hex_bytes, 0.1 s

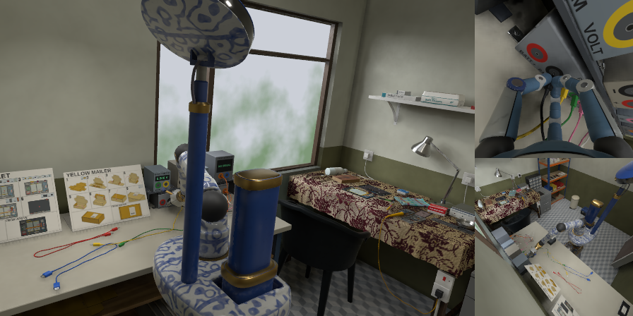R -295 771 1837, -42 50 75, 66 -40 64, 3, tips 0 -13 145, 3 2 142, -9 9 146. Base. Camera 818, 2 26 97, 100 -9 0

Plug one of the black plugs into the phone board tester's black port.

800800800800800800FFF80080E7F37E47F27F281A7F37F3800800800
